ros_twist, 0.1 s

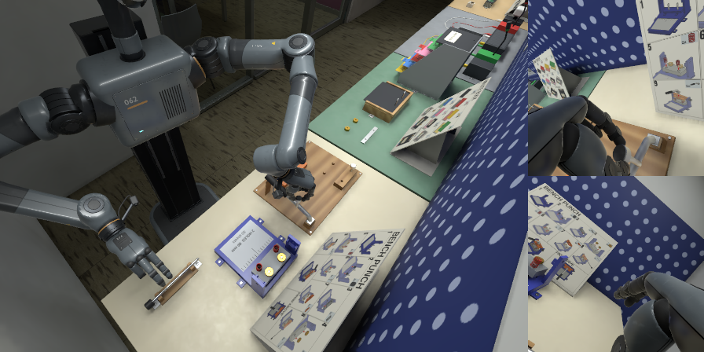R 480 -244 139, 49 7 -87, 86 13 50, 96, tips 17 -13 122, 29 106 123, 6 107 125, -13 40 67. L 562 216 147, 0 0 -100, -47 -88 0, 7, tips 16 -29 123, 25 -61 124, 6 -45 64, -14 -42 56. Base. Camera 821 -183 874, -44 40 -80, 64 77 4

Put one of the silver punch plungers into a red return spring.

right_twist: {linear: {x: 0.000, y: 0.000, z: 0.000}, angular: {x: 0.00, y: 0.00, z: 0.00}}
right_gripper: {position: 0.096}
right_thumb: {thumb_x: 0.000, thumb_y: 0.000, thumb_z: 0.000}
right_index: {index_x: 0.000, index_y: 0.000, index_z: 0.000}
right_middle: {middle_x: 0.000, middle_y: 0.000, middle_z: 0.000}
right_ring: {ring_x: 0.000, ring_y: 0.000, ring_z: 0.000}
left_twist: {linear: {x: 0.045, y: -0.234, z: 0.003}, angular: {x: 0.00, y: 0.00, z: 0.00}}
left_gripper: {position: 0.000}
left_thumb: {thumb_x: 0.000, thumb_y: 0.000, thumb_z: 0.000}
left_index: {index_x: 0.000, index_y: 0.000, index_z: 0.000}
left_middle: {middle_x: 0.000, middle_y: 0.000, middle_z: 0.000}
left_ring: {ring_x: 0.000, ring_y: 0.000, ring_z: 0.000}
cmd_vel: {linear: {x: 0.000, y: 0.000}, angular: {z: 0.00}}
